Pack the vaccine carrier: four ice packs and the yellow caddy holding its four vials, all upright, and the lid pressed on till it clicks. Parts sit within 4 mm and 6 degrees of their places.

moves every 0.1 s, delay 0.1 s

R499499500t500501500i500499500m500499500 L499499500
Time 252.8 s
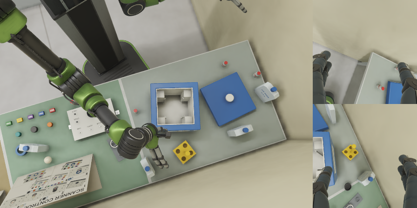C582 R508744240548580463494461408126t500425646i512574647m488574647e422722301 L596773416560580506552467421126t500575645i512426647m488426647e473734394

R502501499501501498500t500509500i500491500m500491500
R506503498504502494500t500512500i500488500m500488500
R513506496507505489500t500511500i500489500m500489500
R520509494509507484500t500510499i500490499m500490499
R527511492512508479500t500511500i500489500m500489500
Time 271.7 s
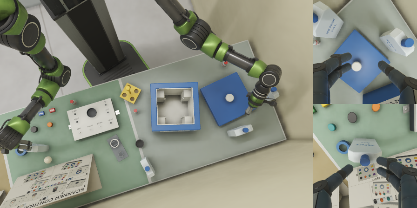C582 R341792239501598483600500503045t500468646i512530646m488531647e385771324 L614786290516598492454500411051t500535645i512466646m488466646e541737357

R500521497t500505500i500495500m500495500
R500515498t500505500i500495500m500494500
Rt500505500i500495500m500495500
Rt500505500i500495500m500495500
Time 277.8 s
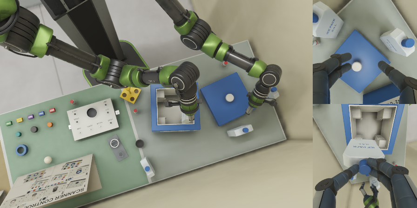C582 R535739282517599502486500599013t500482644i512512646m488513647e458739315 L614786290516598492454500411051t500535645i512466646m488466646e541738358

R511509520500498499500
R505504510
hold
hold
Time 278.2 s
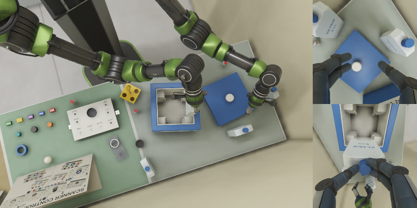C582 R540743289517599503483500599013t500482644i512512646m488513647e459739319 L614786290516598492454500411051t500535645i512466646m488466646e541738357

hold
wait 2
R497498500
hold
hold
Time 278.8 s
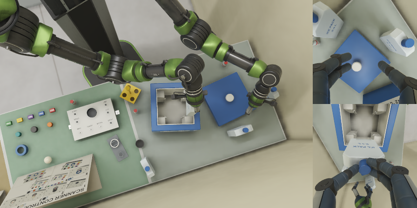C582 R540743289517599503483500599013t500482644i512512646m488513647e459739319 L614786290516598492454500411051t500535645i512466646m488466646e541738357

hold
hold
R497502500502499500500
R497507500503498500500
R496512499504498500500
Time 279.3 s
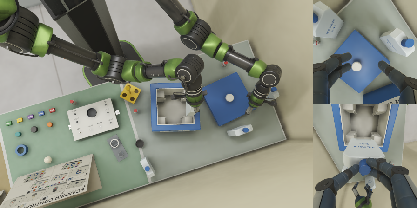C582 R540743289517598503483500599013t500482644i512512646m488513647e458739319 L614786290516598492454500411051t500535645i512466646m488466646e541738357

R497515499503498500500t500520492i500484492m500479490
R498517500502498499500
R499518501
R500518501500500498500
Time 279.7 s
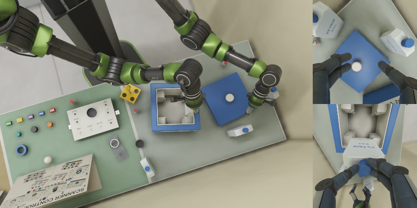C582 R539748289517598507481496598013t500482645i512511646m488512647e456741318 L614786290516598492454500411051t500535645i512466646m488466646e541738357

R500518501500500497500
R500518500
R499519500
R498519500
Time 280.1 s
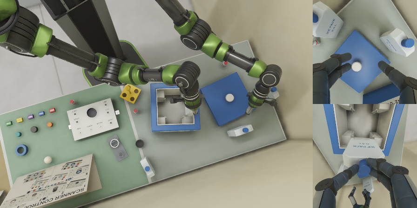C582 R540755289519598508480496598013t500482645i512511645m488512647e454744319 L614786290516598492454500411051t500535645i512466646m488466646e541738357

R498519500500500499500
R498519500
R498521500
R498527500500500500500
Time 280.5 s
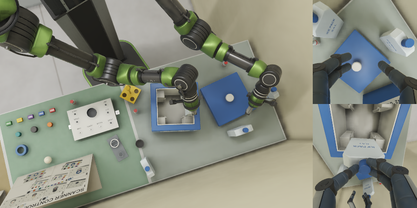C582 R540762289519598508480496598013t500482645i512511645m488512647e451747319 L614786290516598492454500411051t500535645i512466646m488466646e541738357

R499534501500500501500
R499541501
R499543501500500501500
R498543500500500501500
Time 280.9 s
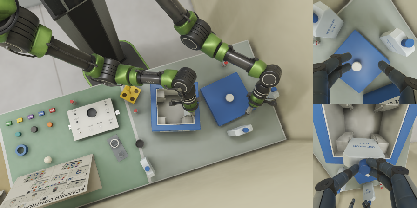C582 R540772289519598508480496598013t500482645i512511645m488512647e448749320 L614786290516598492454500411051t500535645i512466646m488466646e541738357

R498541500
R498533500
R498526501
R498519501500500500500
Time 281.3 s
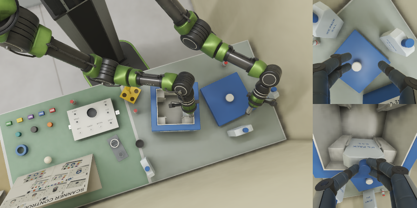C582 R540786289517598508480495598013t500482645i512511645m488512647e445752321 L614786290516598492454500411051t500535645i512466646m488466646e541738357

R498513501
R498507500
hold
R498500500
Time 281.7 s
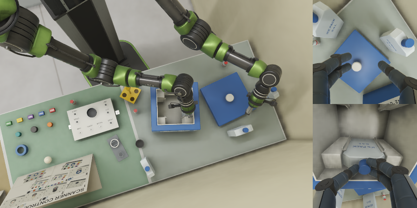C582 R540791289517598508480495598013t500482645i512511645m488512647e444753321 L614786290516598492454500411051t500535645i512466646m488466646e541738357

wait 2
Rt500510497i500492497m500489496
Rt500499500i500499500m500499500
R497499500t500498500i500502500m500501500
R497498500t500497500i500503500m500503500
R497493500t500497500i500504500m500504500
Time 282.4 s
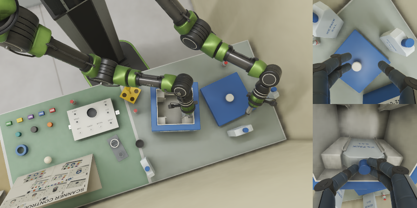C582 R540791289517598508480496598017t500479645i512513646m488514647e444753321 L614786290516598492454500411051t500535645i512466646m488466646e541738357

R496486499t500492500i500511500m500512499
R495477498t500484501i500519501m500518499
R492469497t500488500m500517499
R488463490501499501500t500493500i500512500m500511500
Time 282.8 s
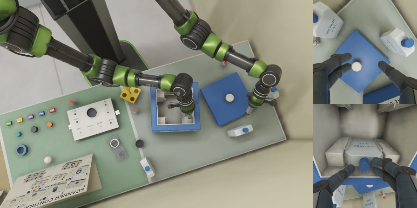C582 R539787288517598508480495598040t500469646i512525646m488527647e444753321 L614786290516598492454500411051t500535645i512466646m488466646e541738357

R482459479502499502500i500506500
R473465462504497504500
R464474446505496506500
R457487433505494509500
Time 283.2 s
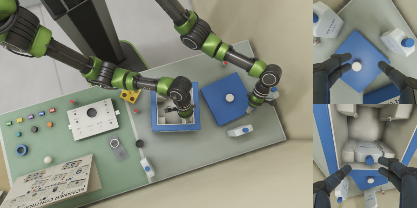C582 R534776281515598511479493597052t500465645i512534647m488534647e444752318 L614786290516598492454500411051t500535645i512466646m488466646e541738357

R454497427503494511500
R453505425501493512500
R454510426498493513500
R453514427496493512500
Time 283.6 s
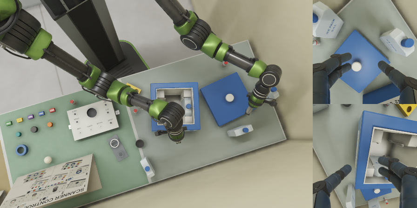C582 R520775258503599515473486595052t500465645i512534647m488534647e443750307 L614786290516598492454500411051t500535645i512466646m488466646e541738357

R454516427493494512500
R454517428491494510500
R455518431489494508500
R458517438489494506500
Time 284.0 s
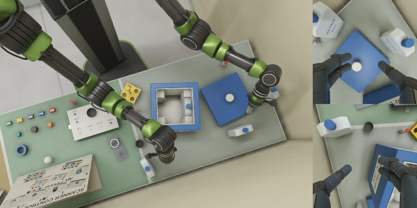C582 R505780235489599508468489594052t500465645i512534647m488534647e440748298 L614786290516598492454500411051t500535645i512466646m488466646e541738358

R463516447489495504500
R471512457491496503500
R478509468493497502500
R486505480495498501500
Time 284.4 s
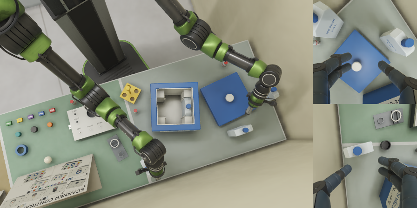C582 R495785218484599497463497593052t500465645i512534647m488534647e434749293 L614786290516598492454500411051t500535645i512466646m488466646e541738358

hold
hold
hold
hold
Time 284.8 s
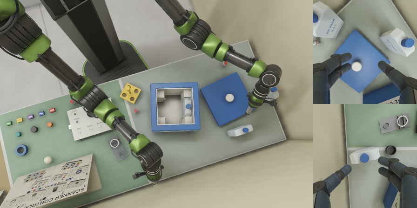C582 R492786214484598493462500593052t500465645i512534647m488534647e433750292 L614786290516598492454500411051t500535645i512466646m488466646e541738358

R497509500t500504500i500496500m500496500
R496519500t500505500i500495500m500495500
R494527499m500495500
R494528499t500505500i500495500m500495500
R494525499t500505500i500495500m500495500
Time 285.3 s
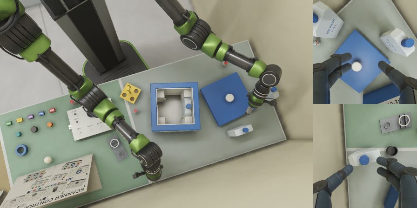C582 R492791214483598493462500593044t500469645i512530647m488530647e432750293 L614786290516598492454500411051t500535645i512466646m488466646e541738358

R495521499t500505500i500495500m500495500
R496514499t500505500i500495500m500495500
Rt500505500i500495500m500495500
Rt500505500i500495500m500495500
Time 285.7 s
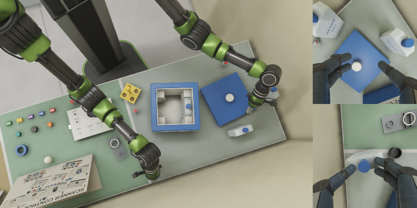C582 R490798213483598493462500593033t500474645i512525647m488525647e431752294 L614786290516598492454500411051t500535645i512466646m488466646e541738358

Rt500505500i500495500m500495500
Rt500505500i500495500m500495500
Rt500505500i500495500m500495500
Rt500499500i500495500m500495500
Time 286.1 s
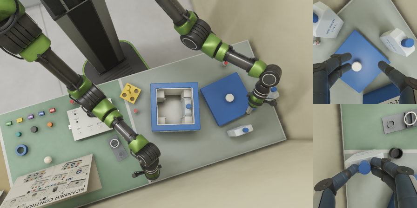C582 R490799213484598493462500593023t500480645i512519647m488519647e430752294 L614786290516598492454500411051t500535645i512466646m488466646e541738358

Ri500495500m500495500
Ri500495500m500495500
Ri500495500m500495500
Rt500501500i500499500m500499500
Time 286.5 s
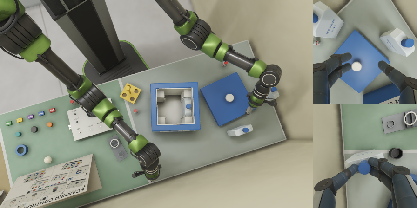C582 R490799213484598493462500593019t500479646i512514647m488515647e430752294 L614786290516598492454500411051t500535645i512466646m488466646e541738358

Rt500510497i500494497m500493497
Rt500519493i500488494m500487494
Rt500524489i500483492m500482492
Rt500522490m500483492
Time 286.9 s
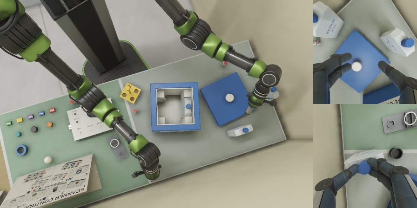C582 R490799213484598493462500593014t500481645i512512646m488513646e430752294 L614786290516598492454500411051t500535645i512466646m488466646e541738358

Ri500483492m500482492
R498497501500499500500
R498490501
R498481501
R500467501
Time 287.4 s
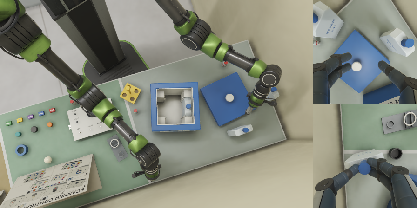C582 R490798213483598494462500592013t500482644i512512646m488512646e430752294 L614786290516598492454500411051t500535645i512466646m488466646e541738358

R502455504
R508442512500499500500
R514434520500498500500
R522427529500497500500
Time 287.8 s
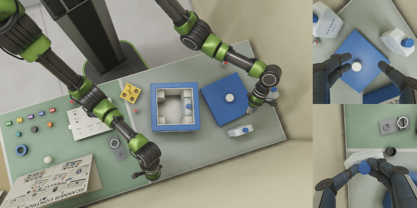C582 R491785215484598493461500592013t500482644i512512646m488512646e432751293 L614786290516598492454500411051t500535645i512466646m488466646e541738358

R527425536500496500500
R531425542500496500500
R533427545500496500500
R533431549500495500500
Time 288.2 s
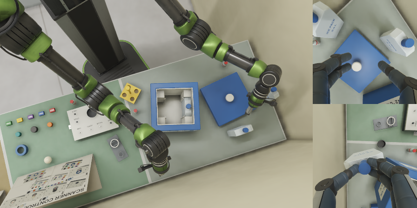C582 R500762226484598492457501590013t500482644i512512646m488512646e439747294 L614786290516598492454500411051t500535645i512466646m488466646e541738358

R532436551500495500500
R529445550501496500500
R525454547501497500500
R519466540501497500500
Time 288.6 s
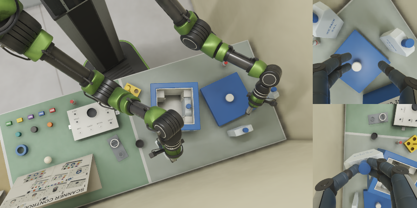C582 R511743241485598491453501588013t500482644i512512646m488512646e449740297 L614786290516598492454500411051t500535645i512466646m488466646e541738358

R514475532
R508484520
hold
hold
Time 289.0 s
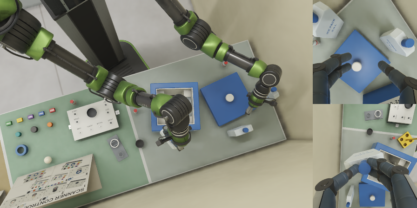C582 R515736251485598491451500587013t500482644i512512646m488512646e455736301 L614786290516598492454500411051t500535645i512466646m488466646e541738358

hold
hold
B499502498
B497507494
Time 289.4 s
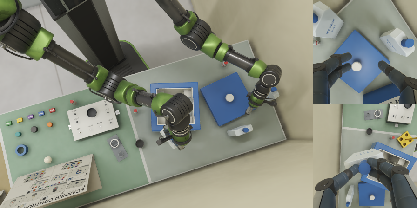C582 R516735251485598492451500587013t500482644i512512646m488512646e455735301 L614786290516598492454500411051t500535645i512466646m488466646e541738358

B494515487
B491524480
B488532472
B486540466
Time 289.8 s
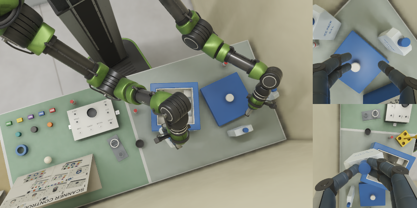C582 R514736253485599492455500589013t500482644i512512646m488512646e456735305 L614786288515598492450500413051t500535645i512466646m488466646e543738359

B484546461
B482552456
B481556451
R499498501 B480561448
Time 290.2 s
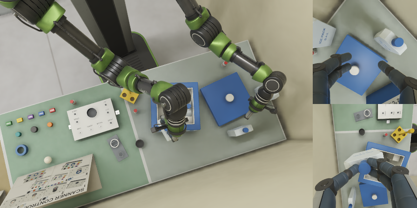C582 R511735260484598494466500594013t500482644i512512646m488512646e459735318 L615786283514598490440500420051t500535645i512466646m488466646e552738361

B479563446
B478565445
B478565444
B478565445
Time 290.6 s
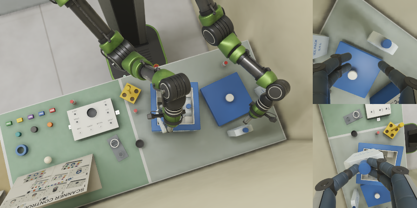C582 R508735270483598497481500598013t500482644i512512646m488512646e466735334 L614786276512598487428500430051t500535645i512466646m488466646e564738363

B479563446
B480560449
B481555452
B482550456
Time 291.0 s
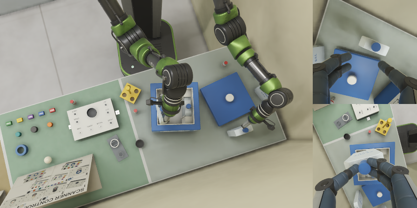C582 R507735279483598499497500600013t500482644i512512646m488512646e475735350 L613786269510598486418500442051t500535645i512466646m488466646e577738362

B484545461
B486538468
B489530474
B492522481
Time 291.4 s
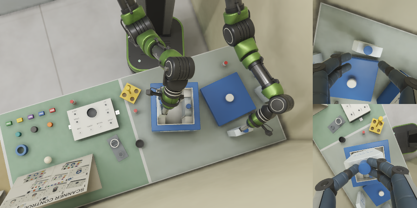C582 R507735286483598501507500600013t500482644i512512646m488512646e483735360 L611786265509598485413500451051t500535645i512466646m488466646e586738361

B495514487
B498506495
hold
hold
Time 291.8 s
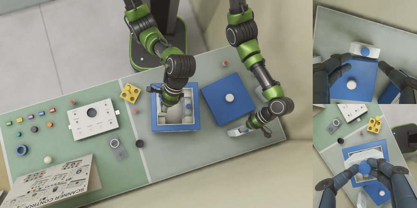C582 R507736288483598502510500599013t500482644i512512646m488512646e486735363 L611786263508598484411500454051t500535645i512466646m488466646e589738360

hold
hold
hold
R502506502
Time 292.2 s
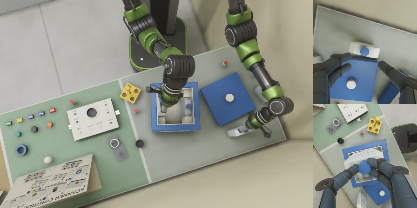C582 R507736288483598502510500599013t500482644i512512646m488512646e487735363 L610786263508598484411500454051t500535645i512466646m488466646e589738361

R502514502
R503520502
R503519502
R502513502
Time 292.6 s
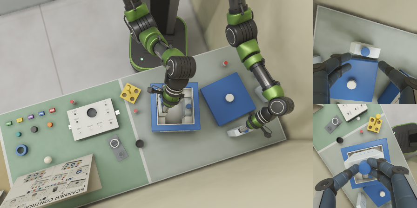C582 R508740288483598502510500599013t500482644i512512646m488512646e486737365 L610786263508598485411500454051t500535645i512466646m488466646e589738361

R501507502
hold
hold
hold
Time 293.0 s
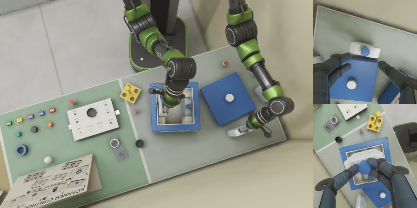C582 R509743288483598502510500599013t500482644i512512646m488512646e486739366 L611786263508598484411500454051t500535645i512466646m488466646e589738361

hold
R497502501500501499500
R496506501501503499500
R496512501502503498500
R497515501
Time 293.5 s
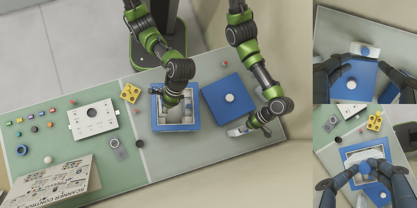C582 R508745288483599503512499599013t500482644i512512646m488512646e486739366 L610786263508598484411500454051t500535645i512466646m488466646e589738361

R497517501
R497517501500501501500
R497518501
R497518501500500503500
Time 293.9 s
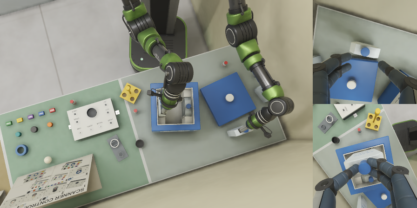C582 R508750288484599504513498599013t500482644i512512646m488512646e484741367 L610786263508598484411500454051t500535645i512466646m488466646e589738361

R497519502
R498519501
R498518501499500501500
R498519501
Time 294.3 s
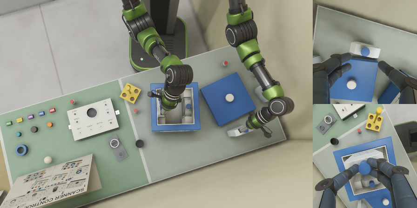C582 R507757288482598505513498599013t500482644i512512646m488512646e483743369 L611786263508598484411500454051t500535645i512466646m488466646e589738361

R498520502
R499522502
R499527501500500499500
R499534501
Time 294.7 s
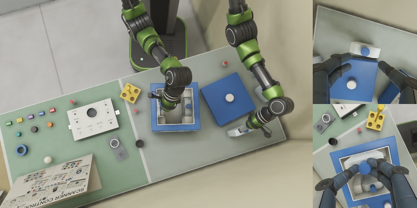C582 R507764288481598504513499599013t500482644i512512646m488512646e482746372 L610786263508598484411500454051t500535645i512466646m488466646e589738361

R498540501500500498500
R498543502500500498500
R498544502
R498541501499500498500
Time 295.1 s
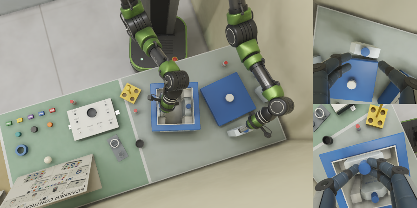C582 R507777288483598505513498599013t500482644i512512646m488512646e480749375 L610786263508598484411500454051t500535645i512466646m488466646e589738361

R498534501
R499526501
R499519502
R499514502
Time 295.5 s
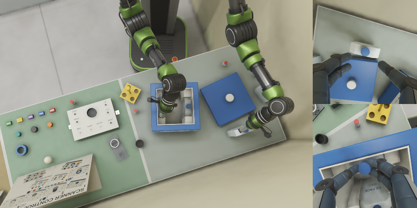C582 R507789288484599504513498599013t500482644i512512646m488512646e478752378 L610786263508598484411500454051t500535645i512466646m488466646e589738361

Rt500520492i500482492m500481491
hold
hold
hold
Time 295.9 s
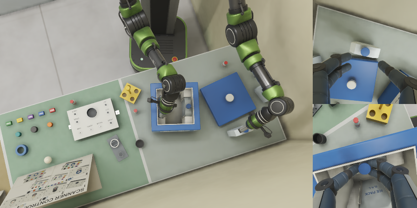C582 R507791288484599504513498599013t500482645i512512646m488512646e478753379 L610786263508598484411500454051t500535645i512466646m488466646e589738361

R499500501t500511496i500491496m500491496 L500508498t500496500i500505500m500505500
R498499501t500501500i500500501m500500501 L502517496
Rt500499500i500502500m500502500 L503524494500501500500t500496500
R499497501t500497500i500503500m500503500 L503526494t500496500i500505500m500505500
R500493501t500497499i500504499m500503499 L502524495t500496500i500505500m500505500
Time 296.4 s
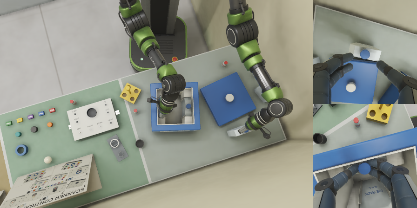C582 R507791288484599504513498599016t500480645i512513647m488514647e478753378 L611790262508598485411500454044t500531645i512470647m488470647e590736359

R501486500t500492500i500511500m500511500 L501520497t500496500i500505500m500505500
R502477500t500484501i500520500m500520500 L500513499t500496500i500505500m500505500
R502469499t500487501i500517500m500517500 Lt500496500i500505500m500505500
R498462492501500498500t500493500i500511500 L499501501t500496500i500505500m500505500
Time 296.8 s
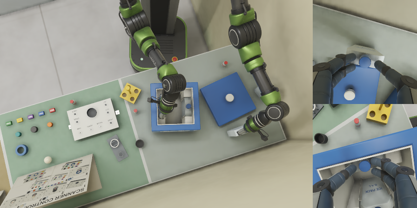C582 R507788287484599504513498599033t500472645i512523646m488523647e478752378 L612798260508599485411500455034t500527645i512475647m488475647e591732357

R490458482501501496500 L499500502t500496500i500505500m500505500
R476459465500501491500 Lt500496500i500505500m500505500
R462465452499501487500 Lt500496500i500505500m500505500
R452473442498501484500t500499500 Lt500496500i500505500m500505500
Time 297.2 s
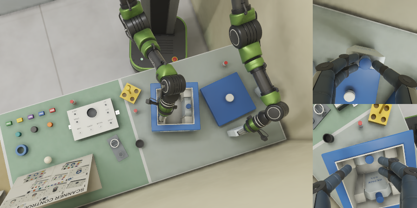C582 R506776283488599504514497599051t500465645i512534646m488534646e479747372 L612798260508598484411500455024t500522645i512481647m488481647e591732357

R447479439497501482500 Lt500501500i500505500m500505500
R449484443496502483500 Li500505500m500505500
R454487451495502485500 Lt500499500i500501500m500501500
R463490462495501488500 Lt500490497i500506497m500506497
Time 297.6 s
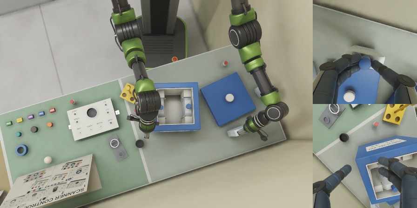C582 R491769264506600503514497599052t500465645i512534646m488534646e469739360 L612799260508598485411500455019t500521645i512485647m488485647e591732357

R471493471496501492500 Lt500481493i500512494m500512494
R482495483497501495500 Lt500477490i500518492m500517492
R490497492
hold
